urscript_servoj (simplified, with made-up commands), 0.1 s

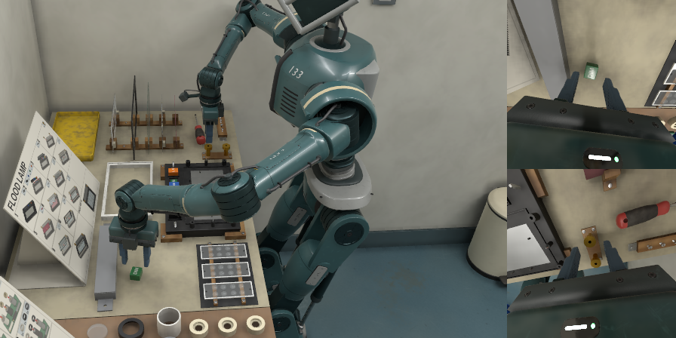R joints 81 73 -115 129 65 -66 62, 303 -292 86, 1 0 -100, -1 -100 0, 44. L joints 79 38 -105 77 -95 66 -62, 521 242 60, 1 0 -100, -98 22 -1, 45. Torso joints 451. Base. Camera 428 1299 1124, -14 -79 -59, -99 13 7
right: servoj([1.4152, 1.2810, -2.0029, 2.2492, 1.1335, -1.1550, 1.0801])
right: rq_move(152)
left: servoj([1.3734, 0.6687, -1.8402, 1.3457, -1.6494, 1.1494, -1.0781])
left: rq_move(150)
set_torso([0.451])
set_base([0.000, 0.000, 0.0000])

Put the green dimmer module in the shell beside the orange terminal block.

left: servoj([1.3368, 0.6457, -1.8439, 1.2996, -1.6574, 1.1181, -1.0975])
set_base([0.000, 0.000, -0.0002])
